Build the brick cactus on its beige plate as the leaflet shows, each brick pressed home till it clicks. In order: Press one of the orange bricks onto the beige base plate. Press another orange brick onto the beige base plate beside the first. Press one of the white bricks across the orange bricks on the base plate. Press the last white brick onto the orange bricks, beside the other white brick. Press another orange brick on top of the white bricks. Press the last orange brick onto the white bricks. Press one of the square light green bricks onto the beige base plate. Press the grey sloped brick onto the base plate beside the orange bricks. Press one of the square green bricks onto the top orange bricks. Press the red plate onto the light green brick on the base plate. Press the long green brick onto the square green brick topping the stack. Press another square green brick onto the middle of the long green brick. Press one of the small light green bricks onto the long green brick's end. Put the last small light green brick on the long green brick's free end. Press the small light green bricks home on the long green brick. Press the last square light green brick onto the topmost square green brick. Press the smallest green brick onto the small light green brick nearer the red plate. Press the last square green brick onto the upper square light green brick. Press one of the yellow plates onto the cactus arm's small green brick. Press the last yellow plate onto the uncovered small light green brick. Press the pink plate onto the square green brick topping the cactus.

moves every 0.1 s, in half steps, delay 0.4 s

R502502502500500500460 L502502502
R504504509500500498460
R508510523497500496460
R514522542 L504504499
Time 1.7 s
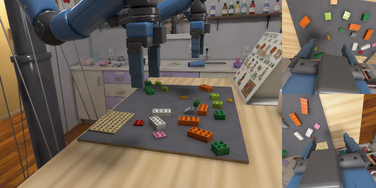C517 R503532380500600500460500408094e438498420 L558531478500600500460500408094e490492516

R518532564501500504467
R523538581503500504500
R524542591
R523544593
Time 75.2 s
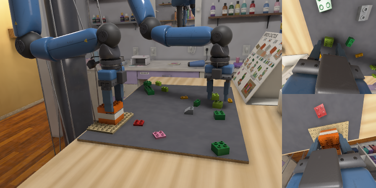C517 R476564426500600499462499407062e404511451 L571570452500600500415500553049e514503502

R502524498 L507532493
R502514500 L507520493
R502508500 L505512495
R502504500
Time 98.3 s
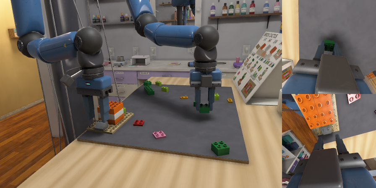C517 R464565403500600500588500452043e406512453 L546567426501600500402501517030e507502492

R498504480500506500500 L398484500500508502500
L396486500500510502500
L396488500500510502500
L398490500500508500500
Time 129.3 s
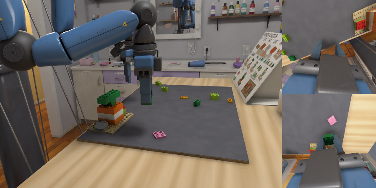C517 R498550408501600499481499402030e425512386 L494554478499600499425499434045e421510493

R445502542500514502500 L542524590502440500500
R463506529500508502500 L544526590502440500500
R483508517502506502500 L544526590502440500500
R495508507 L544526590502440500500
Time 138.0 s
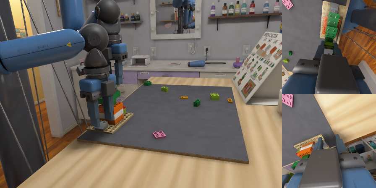C517 R470564397500600500441500419043e396509379 L476546436500600500408500538030e433512497

L501516496498500502500
L503516495
L504514497
L502510500
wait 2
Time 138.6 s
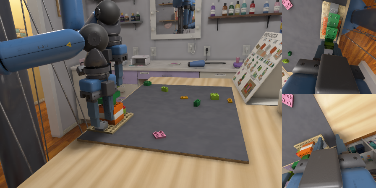C517 R470564397500600500441500419043e396509379 L476547436499600500408500538030e433512497

L504502499
hold
hold
hold
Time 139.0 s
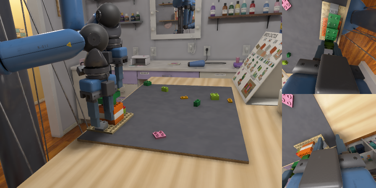C517 R470564397500600500441500419043e396509379 L476549436499600500408500538030e432512497

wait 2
L502504500
L502506500500502500500
L502508500
L502508500
hold
L504508499
hold
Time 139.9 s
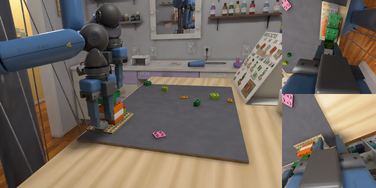C517 R470564397500600500441500419043e396509379 L476549436500600500408500539030e432512497

hold
hold
L502504500
L502502500
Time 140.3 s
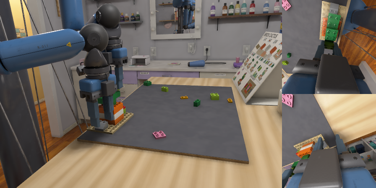C517 R470564397500600500441500419043e396509379 L476549436500600500408500539030e432511497

hold
hold
L504504499
L504506499
L502506500
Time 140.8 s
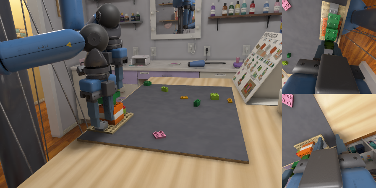C517 R470564397500600500441500419043e396509379 L476549436500600500408500539030e432512497

L502506500
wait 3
L502502500
L502498500
hold
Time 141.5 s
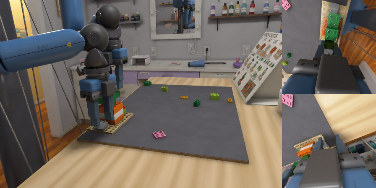C517 R470564397500600500441500419043e396509379 L476550436500600499408500539030e432511497

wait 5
R504504487500502500500 L504488497498500498500
R504504475500504500500 L501474492495500495500
R505502460500510500500 L491472471491498494500
R507502450500516500500 L484476454489498494500
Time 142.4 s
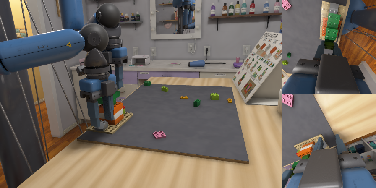C517 R470564397500600500441500419043e396509379 L476549436500600500408500539030e432511497

R507504458498514500500 L484488456496500499500
R505504473498510500500 L488500470502500502500
L496504487
L502504498500500502500
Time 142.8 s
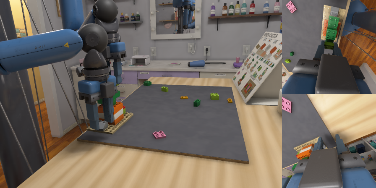C517 R471564392500600500438500422043e395509381 L475544433503600496408504538030e433511497

L502504502500500502500
hold
hold
hold
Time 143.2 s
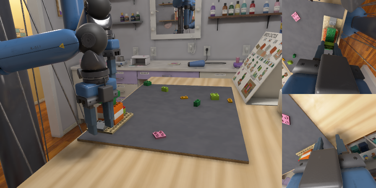C517 R471564386500600500432500427043e395509383 L472542426504600495408506538030e435512494

R504504497 L504508497
L504512497
L502514500
L502514500
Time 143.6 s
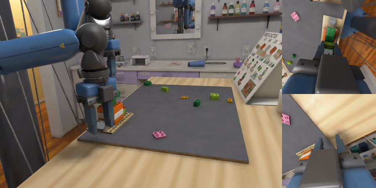C517 R471564386500600500432500427043e395509383 L471542427503600495408505538030e435512494

L502518500
L504522499
hold
hold
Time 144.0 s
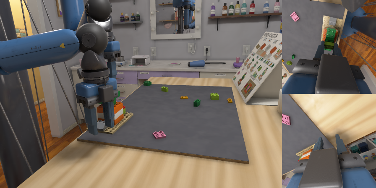C517 R471564386500600500432500427043e395509383 L472544427503600495408505538030e435512495

L504516501
L504508501
L504502501
L504498499
